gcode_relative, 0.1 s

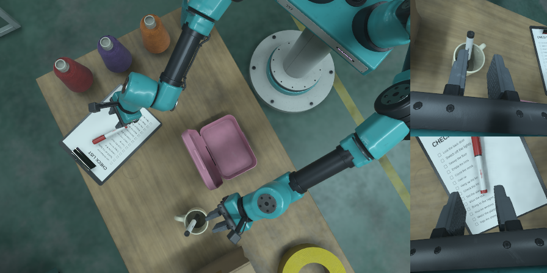R 919 -294 148, 54 -20 -82, -35 -94 0, 40. L 945 146 219, 79 -32 -53, -28 -95 16, 28. Camera 869 33 1128, -10 -8 -99, -68 74 1

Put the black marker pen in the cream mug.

M2
